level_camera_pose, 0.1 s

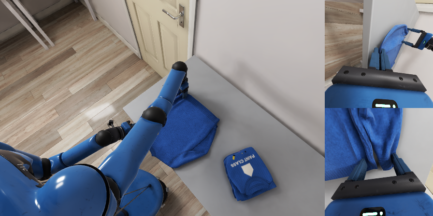R 16 970 578, 0 100 0, -62 0 79, 74. L -218 958 362, 61 62 49, 48 -79 39, 7. Base. Camera 985, -8 90 44, 100 9 0
R504743394500600500438500579074 L446740341561562549548421539007 B500500500

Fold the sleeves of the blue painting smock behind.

R505743393500600500438500578064 L446740341561562549548421539006
